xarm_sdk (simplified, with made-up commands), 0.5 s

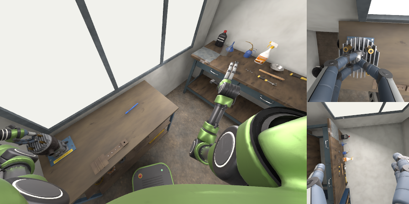R 547 -613 536, 77 -64 0, 0 0 100, 126, tips 0 -87 139, 12 86 140, -12 85 140. L 481 735 287, 7 12 -99, 47 -88 -7, 0, tips 0 6 143, 12 -9 147, -12 2 142. Base. Camera 103 -15 1029, 56 -12 -82, -22 -98 0
right.set_servo_cartesian([546.8, -613.0, 536.1, 89.9, 0.1, 50.1])
right.set_gripper_position(850)
right.move_thumb(0.0, -86.9, 138.9)
right.move_index(11.5, 85.6, 139.6)
right.move_middle(-11.5, 85.4, 139.9)
left.set_servo_cartesian([481.2, 734.7, 287.2, -175.9, -6.5, 27.6])
left.set_gripper_position(0)
left.move_thumb(0.0, 5.7, 143.0)
left.move_index(11.5, -9.2, 146.7)
left.move_middle(-11.5, 2.0, 142.4)
base.move(0.0, 0.0, 0.0)

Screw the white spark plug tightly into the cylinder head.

right.set_servo_cartesian([547.4, -612.3, 536.1, 89.9, 0.0, 50.1])
right.set_gripper_position(847)
right.move_thumb(0.0, -86.8, 139.0)
right.move_index(11.5, 86.6, 138.8)
right.move_middle(-11.5, 85.5, 139.3)
left.set_servo_cartesian([484.2, 741.6, 289.8, -164.8, 0.7, -40.8])
left.move_thumb(0.0, -17.0, 129.0)
left.move_index(11.5, 15.9, 133.9)
left.move_middle(-11.5, 14.9, 135.3)
base.move(0.1, 0.2, 0.0)
